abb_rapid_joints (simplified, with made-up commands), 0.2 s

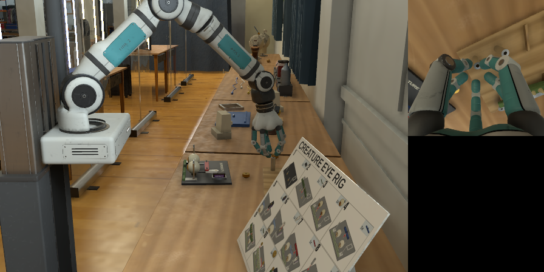R joints -19 39 94 0 37 103, 650 199 81, 18 6 -98, 10 -99 -4, 32, tips 0 -24 147, 22 -7 147, 14 19 147, -14 19 147, -22 -7 147. Torso joints 656. Base. Camera 401 -1312 551, 1 96 -26, 100 -1 0
MoveAbsJ [-18.5,38.5,94.2,0.2,36.5,102.6], v10, fine, tool0;
g_MoveTo 31.6;
Set_thumb [0.0,-23.8,146.8];
Set_index [22.4,-7.1,146.6];
Set_middle [14.2,19.1,146.7];
Set_ring [-14.2,19.1,146.7];
Set_little [-22.4,-7.2,146.6];
Set_torso [655.6];
Set_base [0.0,0.0,0.0];

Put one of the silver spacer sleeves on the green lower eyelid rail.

MoveAbsJ [-18.7,43.7,86.3,-0.2,45.6,103.0], v200, fine, tool0;
g_MoveTo 31.3;
Set_thumb [0.0,-23.5,147.1];
Set_index [22.3,-7.2,146.5];
Set_middle [14.3,19.1,146.7];
Set_ring [-14.1,18.7,146.7];
Set_little [-22.3,-7.2,146.6];
